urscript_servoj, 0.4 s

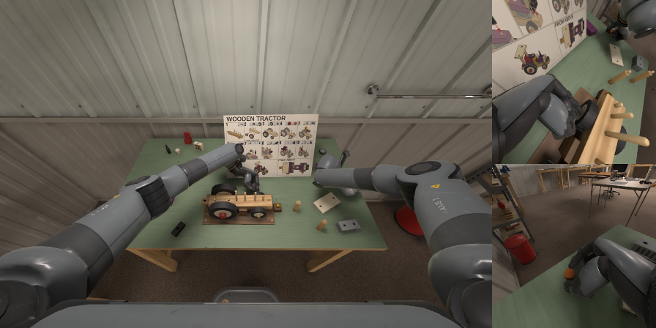R joints 61 46 -109 62 66 -75 -153, 571 -485 833, 41 -43 -80, -82 -56 -12, 14, tips 17 25 124, 25 67 125, 6 44 75, -13 40 67. L joints 53 16 -61 48 100 -66 6, 521 -42 860, -77 -29 -57, -60 62 49, 0, tips 23 -44 81, 23 -47 124, 6 -44 75, -13 -40 67. Torso joints 777. Base. Head 0 50. Camera 127 1 1527, 64 0 -77, 0 -100 0
servoj([1.0582, 0.8081, -1.9085, 1.0885, 1.1585, -1.3061, -2.6764]) # right
rq_move(218) # right
set_thumb([0.017, 0.025, 0.124]) # right
set_index([0.025, 0.067, 0.125]) # right
set_middle([0.006, 0.044, 0.075]) # right
set_ring([-0.013, 0.040, 0.067]) # right
servoj([0.9333, 0.2713, -1.0582, 0.8417, 1.7527, -1.1570, 0.1091]) # left
rq_move(255) # left
set_thumb([0.023, -0.044, 0.081]) # left
set_index([0.023, -0.047, 0.124]) # left
set_middle([0.006, -0.044, 0.075]) # left
set_ring([-0.013, -0.040, 0.067]) # left
set_torso([0.777])
set_base([0.000, 0.000, 0.0000])
set_head([0.0016, 0.8725])

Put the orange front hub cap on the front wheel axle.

servoj([1.0556, 0.8060, -1.9085, 1.0840, 1.1600, -1.3017, -2.6787]) # right
rq_move(255) # right
set_thumb([0.018, 0.046, 0.119]) # right
set_index([0.024, 0.048, 0.119]) # right
set_middle([0.006, 0.044, 0.072]) # right
set_ring([-0.013, 0.040, 0.064]) # right
servoj([0.9349, 0.2694, -1.0582, 0.8390, 1.7525, -1.1575, 0.1093]) # left
set_thumb([0.024, -0.044, 0.080]) # left
set_index([0.024, -0.047, 0.124]) # left
set_ring([-0.013, -0.041, 0.067]) # left
set_head([0.0016, 0.8736])
